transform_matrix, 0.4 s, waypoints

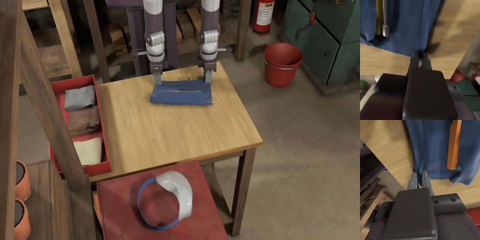R 357 -63 817, -1 -1 -100, 98 -21 -1, 14. L 397 146 813, 1 0 -100, -100 9 0, 11. Base. Camera 1555 -219 1874, -66 14 -74, 23 97 -3
right matrix: 0.206 0.979 -0.008 0.357 0.979 -0.206 -0.010 -0.063 -0.012 -0.006 -1.000 0.817; gripper: 0.014
left matrix: -0.088 -0.996 0.005 0.397 -0.996 0.088 0.003 0.146 -0.003 -0.005 -1.000 0.813; gripper: 0.011
base: 0.000 0.000 0.000

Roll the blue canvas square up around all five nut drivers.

right matrix: 0.204 0.979 -0.022 0.355 0.979 -0.204 -0.006 -0.063 -0.011 -0.020 -1.000 0.817; gripper: 0.007
left matrix: -0.088 -0.996 0.011 0.399 -0.996 0.088 0.004 0.146 -0.005 -0.011 -1.000 0.813; gripper: 0.006
